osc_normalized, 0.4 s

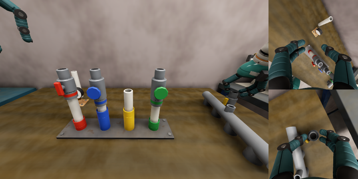R 556 -441 90, 39 -17 -91, -40 -91 0, 33, tips 0 -26 145, 12 25 146, -12 25 147. L 456 312 280, 42 0 -91, 69 -64 32, 45, tips 0 32 146, 12 -30 147, -12 -30 146. Base. Head 0 25. Camera 199 0 264, 91 0 -42, 0 -100 0

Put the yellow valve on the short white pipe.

[0.004, 0.002, -0.063, 0.000, 0.000, 0.000, 0.72, 0.000, 0.036, 0.000, 0.000, -0.032, 0.000, 0.000, -0.034, 0.000, 0.000, 0.000, 0.000, 0.000, 0.000, 0.000, 0.28, 0.000, 0.000, 0.000, 0.000, 0.000, 0.000, 0.000, 0.000, 0.000, 0.000, 0.000, 0.000, 0.000, 0.000]
